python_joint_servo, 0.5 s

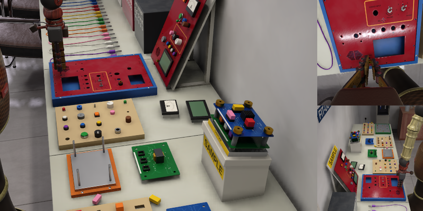R joints -49 26 44 102 -3 7 41, 310 320 898, 0 -1 -100, 18 -98 1, 8. Torso joints 414. Base. Camera 736 -1279 1744, -2 84 -54, 100 3 1
arm.servo_j([-0.856, 0.462, 0.764, 1.782, -0.045, 0.131, 0.723])
arm.gripper.move(0.008)
torso.move(0.414)
base.move(0.000, 0.000, 0.000)

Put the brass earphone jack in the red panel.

arm.servo_j([-0.857, 0.497, 0.777, 1.754, -0.050, 0.105, 0.737])
arm.gripper.move(0.000)
